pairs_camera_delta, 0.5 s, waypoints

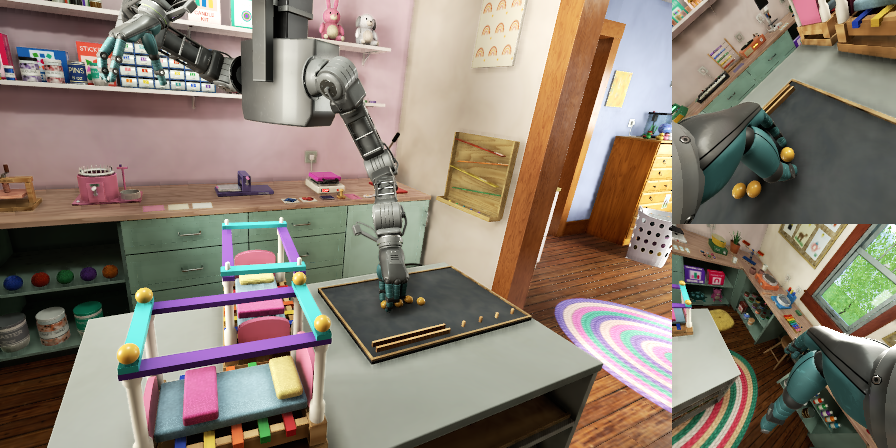R -447 -329 803, -6 94 34, -56 24 -79, 96, tips 15 -12 123, 21 106 124, 4 106 125, -13 107 122. L 126 199 906, -6 94 34, -16 -34 92, 20, tips 15 -22 125, 15 -71 125, 7 -44 74, -10 -40 66. Base. Camera 507, 6 -94 -34

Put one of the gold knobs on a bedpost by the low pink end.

R: position x=+0 y=+0 z=+0 | L: position x=+0 y=+1 z=+0 grip=-13 thumb thumb_x=+0 thumb_y=-9 thumb_z=+0 index index_x=+0 index_y=+9 index_z=+0 middle middle_x=+0 middle_y=+0 middle_z=+0 ring ring_x=+0 ring_y=+0 ring_z=+0 | base forward=+0 left=+0 turn_left=+0.0
